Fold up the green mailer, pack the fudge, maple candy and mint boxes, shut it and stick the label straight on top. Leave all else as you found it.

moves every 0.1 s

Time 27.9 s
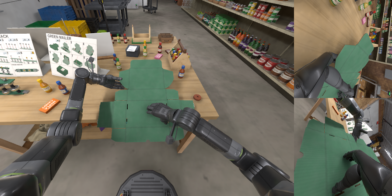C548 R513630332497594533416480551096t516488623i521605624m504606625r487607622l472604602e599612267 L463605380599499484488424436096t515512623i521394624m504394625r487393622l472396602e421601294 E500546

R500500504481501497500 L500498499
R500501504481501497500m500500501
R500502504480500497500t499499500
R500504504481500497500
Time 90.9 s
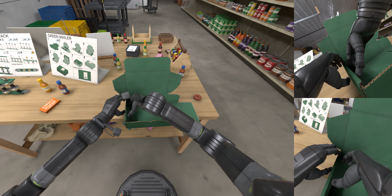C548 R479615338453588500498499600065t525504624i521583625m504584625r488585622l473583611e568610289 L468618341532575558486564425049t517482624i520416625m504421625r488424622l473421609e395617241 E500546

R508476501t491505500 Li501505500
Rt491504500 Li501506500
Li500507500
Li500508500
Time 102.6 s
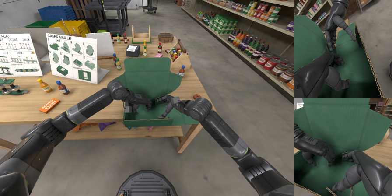C548 R518621340443582502496495600096t516490623i521603625m504603625r488605622l472600604e598614263 L492630342501600500407501462055t515487624i521418625m504417625r488415622l473413609e406596291 E500546

Rm501502499
R500500501
Rt499499499
R500500501m500502500
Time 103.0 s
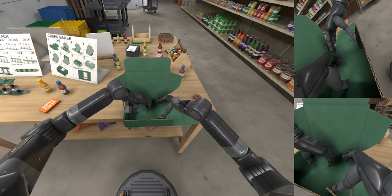C548 R518621340443582502496495600096t516490623i521603625m505604625r488605622l472600604e598614263 L492630342501600501407501462055t515487624i521418625m504417625r488415622l473413609e406596291 E500546

Rt499501499
Rt501503501
R500500500t501504501m499502500
hold
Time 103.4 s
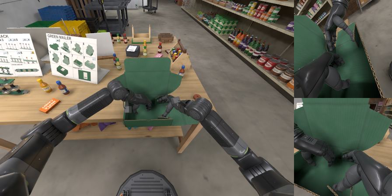C548 R518621340443582502496495600095t516494624i521603625m504605625r488605622l472601604e599614263 L492630342501600501407501462055t515487624i521418625m504417625r488415622l473413609e406596291 E500546

Rt500501500
hold
R511500501
R532500501
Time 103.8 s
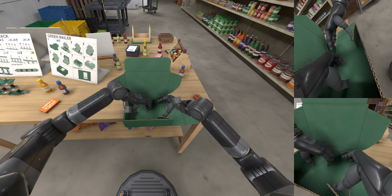C548 R521621340443582502496495600094t516494624i521603625m504605625r488605622l472601604e600614263 L492630342501600500407501462055t515487624i521418625m504416625r488415622l473413609e406596291 E500546

R550500502m499500500
R556499502
R556498499503500502500t499497500m500499500
R553496494508499505500t499496500
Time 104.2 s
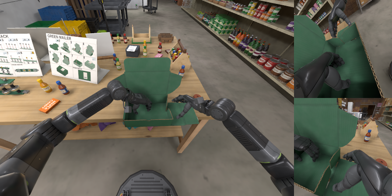C548 R542621340441581504496492600096t515492623i521603625m503605625r488605622l472601604e614605253 L492630342501600500407501462055t515488624i521418625m504417625r488415622l473413609e406596291 E500546

R549494487513498508500
R540492483518498510500
R532491481520498511500e519474451
R526492484519499510500e502496456
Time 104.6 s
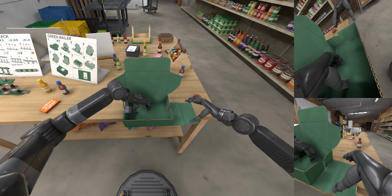C548 R557618334431569520496468595096t515490623i521603625m504605625r488605622l472601604e626592234 L492630342501600501407501462055t515488624i521418625m504417625r488415622l473413609e406596291 E500546

R524493487516499509500e481525458
R523495487516499509500e462547459
R525496484520497511500e440563464
R526501482523496512500e430564476
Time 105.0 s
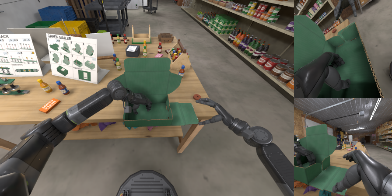C548 R568615329422552534500445584096t515490623i521603625m504605625r488605622l472601604e613607218 L492630342500600501407501462055t515487624i521418625m504417625r488415622l473413609e406596291 E500546

R520513484525495512500e429556494
R511526488525493510500e441542512
R504534492525492509500e453530525
R501534495524493508500e467521532
